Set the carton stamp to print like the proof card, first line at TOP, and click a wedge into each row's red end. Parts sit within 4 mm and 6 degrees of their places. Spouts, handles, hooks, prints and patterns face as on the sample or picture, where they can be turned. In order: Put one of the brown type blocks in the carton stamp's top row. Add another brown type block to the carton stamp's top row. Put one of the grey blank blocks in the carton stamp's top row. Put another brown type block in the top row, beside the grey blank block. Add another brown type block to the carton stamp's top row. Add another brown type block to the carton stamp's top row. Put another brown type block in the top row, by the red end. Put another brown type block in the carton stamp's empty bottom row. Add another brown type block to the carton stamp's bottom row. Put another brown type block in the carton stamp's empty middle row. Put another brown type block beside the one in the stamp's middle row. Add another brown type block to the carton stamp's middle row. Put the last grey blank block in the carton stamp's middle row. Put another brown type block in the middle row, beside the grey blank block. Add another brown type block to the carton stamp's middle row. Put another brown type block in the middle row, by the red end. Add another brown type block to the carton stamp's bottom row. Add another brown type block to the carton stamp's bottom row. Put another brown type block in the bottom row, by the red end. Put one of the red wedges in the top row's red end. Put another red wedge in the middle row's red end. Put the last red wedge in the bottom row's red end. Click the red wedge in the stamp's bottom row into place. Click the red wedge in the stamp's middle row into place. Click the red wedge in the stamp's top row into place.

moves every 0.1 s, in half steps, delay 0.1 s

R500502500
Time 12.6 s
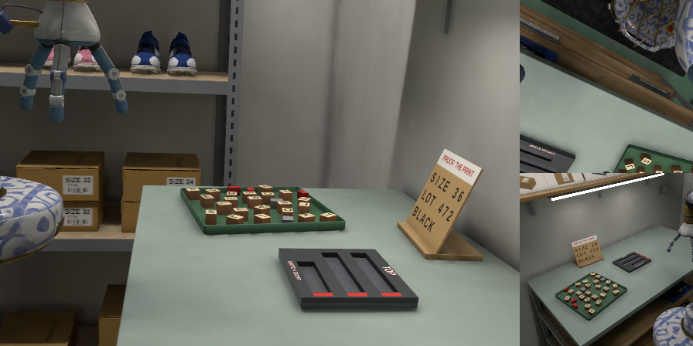C512 R431528484501600500491500600142t500418647i571541647m429541647e361450523

B503499500
B509498501
B518495503
B528493505
B535491506
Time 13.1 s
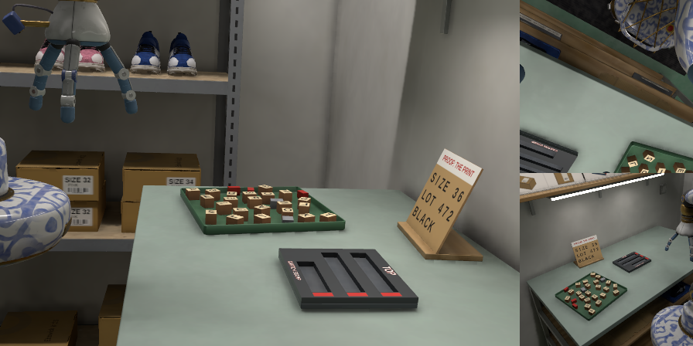C512 R436528483501600500490500600142t500418647i571541647m429541647e365450523

B540490506
B542489506
B543489507
B542489507
B539490506
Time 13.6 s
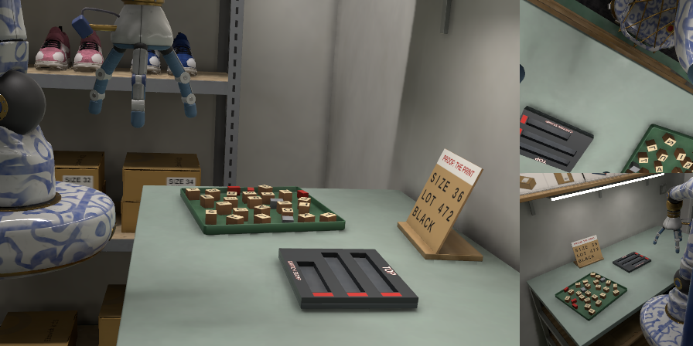C512 R460528482501600500488500599142t500418647i571541647m429541647e387450519

B533492505
B526494504
B517496503
B508498501
hold
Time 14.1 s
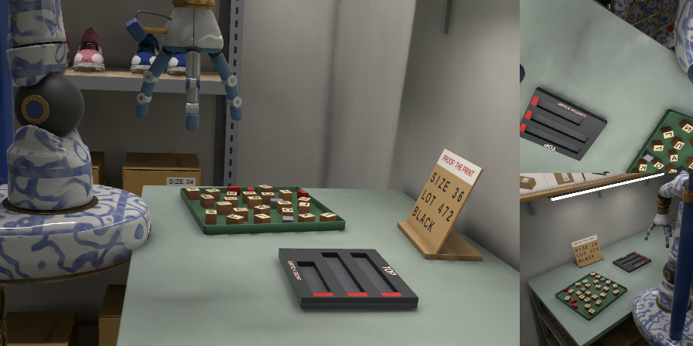C512 R476528481500600500486500599142t500418647i571541647m429541647e404450517

hold
hold
hold
Rt500506500i495497500m505497500
Rt500517504i483490504m517490504
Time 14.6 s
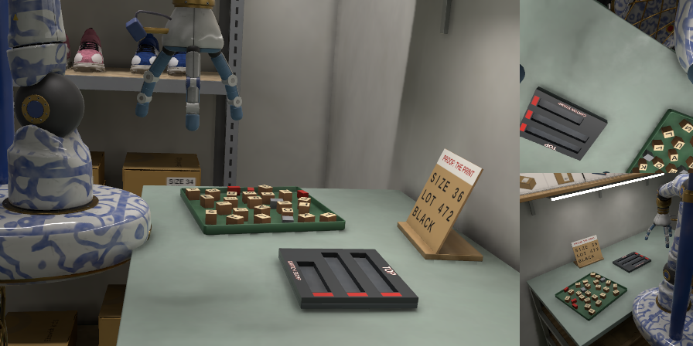C512 R475528481501600500486500599142t500418647i571541647m429541647e404450517

Rt500521505i471483506m529483506
Rt500522504i471483504m529483504
Rt500516501i471483500m529483500
Rt500511499i472484496m528484496
Rt500509498i475486496m525486496
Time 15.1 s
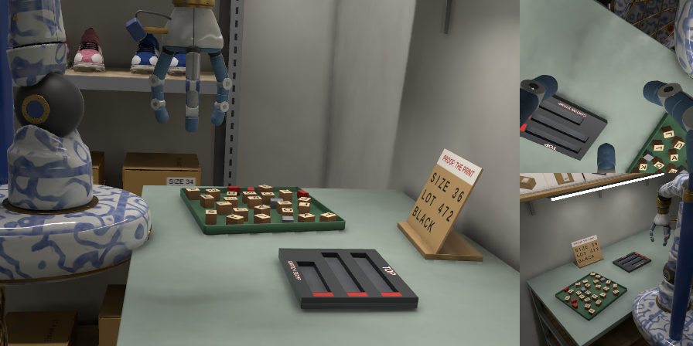C512 R475528481501600500486500599067t500448651i531518651m469518651e404450517

Rt500512496i481489496m519489496
Rt500511496
hold
hold
hold
hold
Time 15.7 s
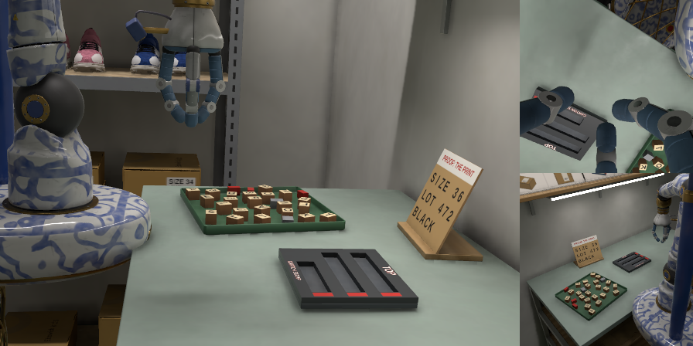C512 R475528481501600500486500599029t500461647i512507647m488507647e404450517

hold
R500504500
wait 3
R501508519500502500500
R501516544500506500500
R502524571500514500500
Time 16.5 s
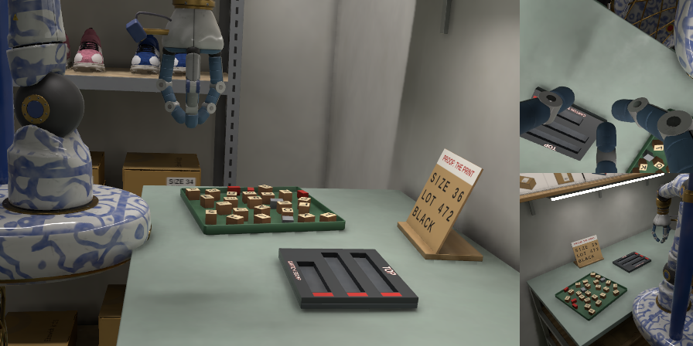C512 R475529483501600500487500599029t500461647i512507647m488507647e404450518

R505530592500522500500
R505534609500528500500
R505536617500532500500
R506538619502534501500
R506538619502536501500
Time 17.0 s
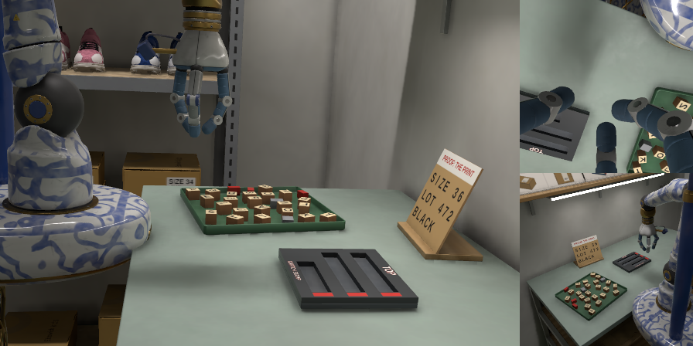C512 R476537512500600499512501599029t500461647i512507647m488507647e400450520

R506538621502536499500
R506538621502536499500
R506538619502536499500
R508538620502536499500
R507538622504536499500
